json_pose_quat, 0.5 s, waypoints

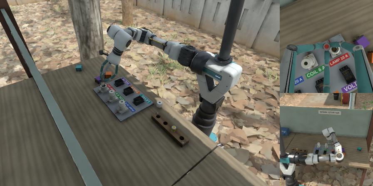R 551 -456 126, 45 -21 -87, -78 -57 -27, 16, tips 0 -15 198, 15 8 200, -10 8 197. Base. Camera 897 378 775, -46 -60 -65, -80 60 1
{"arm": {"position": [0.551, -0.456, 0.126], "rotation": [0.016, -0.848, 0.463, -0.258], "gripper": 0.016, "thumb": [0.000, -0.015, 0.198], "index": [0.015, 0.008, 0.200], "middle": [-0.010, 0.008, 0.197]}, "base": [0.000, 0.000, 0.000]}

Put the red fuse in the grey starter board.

{"arm": {"position": [0.536, -0.483, 0.109], "rotation": [-0.005, -0.828, 0.501, -0.251], "gripper": 0.002, "thumb": [0.000, 0.005, 0.191], "index": [-0.010, -0.013, 0.187], "middle": [0.007, -0.003, 0.190]}}
